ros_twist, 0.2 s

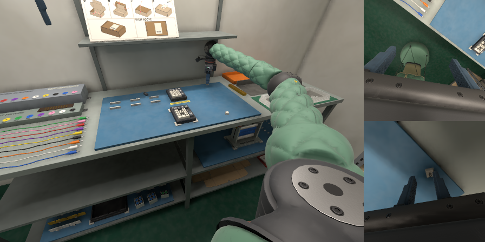R 795 -841 45, -1 1 -100, 59 -81 -1, 34. L 641 -27 436, 0 0 -100, 0 -100 0, 110. Base. Camera 129 -61 459, 62 -51 -60, -64 -77 0

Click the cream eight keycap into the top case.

right_twist: {linear: {x: 0.019, y: -0.033, z: -0.009}, angular: {x: -0.04, y: -0.02, z: -0.05}}
right_gripper: {position: 0.034}
left_twist: {linear: {x: -0.002, y: 0.000, z: 0.001}, angular: {x: 0.00, y: 0.00, z: 0.00}}
left_gripper: {position: 0.110}
cmd_vel: {linear: {x: 0.000, y: 0.000}, angular: {z: 0.00}}
